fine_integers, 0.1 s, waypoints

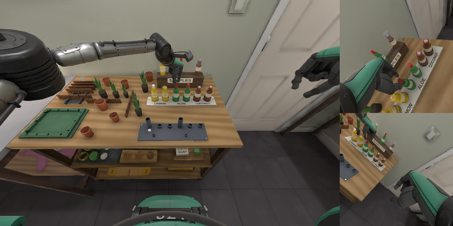R 391 -370 272, 0 0 -100, 98 18 0, 10, tips 15 29 125, 15 65 125, 6 43 74, -10 40 66, -21 39 59. L 642 -36 133, -1 -2 -100, -87 49 0, 8, tips 15 -30 125, 15 -62 126, 6 -44 67, -10 -41 60, -21 -41 54. Base. Head 0 42. Camera 133 0 463, 66 0 -75, 0 -100 0
39133,-36982,27169,-20154,-24083,-6,1044,1529,2851,12482,1548,6451,12548,605,4339,7410,-964,4033,6575,-2141,3938,5925,64175,-3611,13278,15682,-26969,252,782,1472,-2969,12495,1524,-6150,12622,645,-4351,6740,-958,-4136,5968,-2130,-4065,5410,0,0,0,0,7331

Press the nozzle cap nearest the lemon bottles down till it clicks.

39102,-36980,27175,-20154,-24084,-6,1031,1518,2880,12476,1500,6388,12545,568,4360,7373,-945,3936,6593,-2155,3969,5886,64191,-3620,13886,15682,-26957,251,1114,1475,-2798,12395,1449,-6513,12526,644,-4249,7019,-960,-4138,6146,-2123,-3964,5593,-11,-37,-1,-8,7276
